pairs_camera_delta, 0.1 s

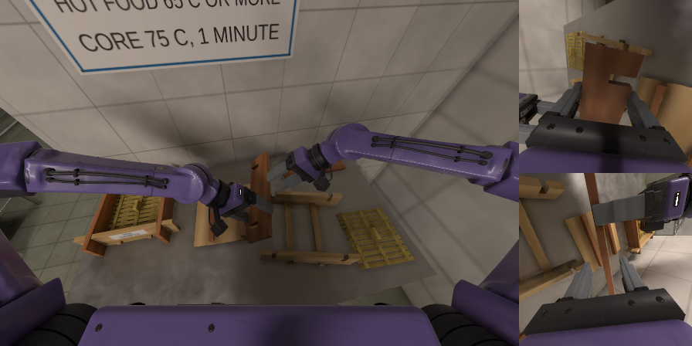R 54 22 511, -71 44 55, -71 -43 -56, 50. L -6 115 496, 69 45 57, -73 44 53, 79. Base. Head 0 52. Camera 1494, 0 -62 -78

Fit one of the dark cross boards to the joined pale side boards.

R: position x=-2 y=+1 z=+1 | L: position x=+0 y=+0 z=+0 rotation rx=+0.2 ry=+0.1 rz=+0.0 grip=-10 | base forward=+0 left=+0 turn_left=+0.0
